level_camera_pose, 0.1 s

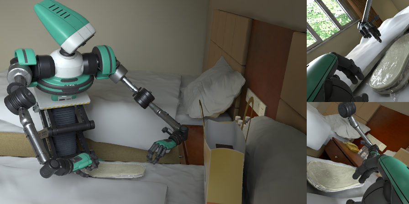R -234 742 1156, 38 82 43, 55 -57 61, 40, tips 15 19 124, 24 74 125, 6 74 125, -10 40 66, -22 39 59. L 36 760 1290, -44 79 -43, 56 62 56, 25, tips 15 -27 124, 24 -67 125, 6 -67 125, -10 -40 66, -21 -39 59. Camera 819, 2 34 94, 100 -5 0
R441685539538582543555443561040t500500500i500500500m500500500r500500500l500500500 L509690573456579457556562556025t500500500i500500500m500500500r500500500l500500500

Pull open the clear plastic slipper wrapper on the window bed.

Rl500500499 L501689578456579456556562556028t500502500i500498500m500499500l500500499
